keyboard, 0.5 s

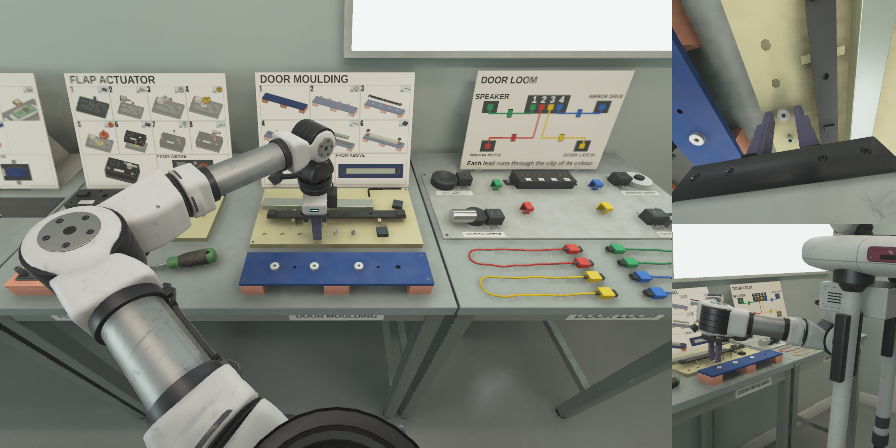R -43 490 490, 0 100 -1, 0 1 100, 28. Base. Head 0 44. Camera 508, 0 69 72, 100 0 0

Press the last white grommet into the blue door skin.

> x28
